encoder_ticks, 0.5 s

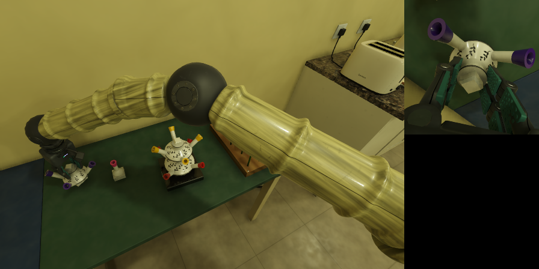R joints 107 29 23 49 -39 -51 22, 1007 -531 72, 19 -8 -98, 39 92 0, 41. Torso joints 639. Base. Camera 493 -155 706, 4 -69 -72, -100 -9 3
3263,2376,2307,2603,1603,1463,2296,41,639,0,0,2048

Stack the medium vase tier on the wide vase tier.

3375,2385,2307,2701,1600,1428,2368,31,639,0,0,2048
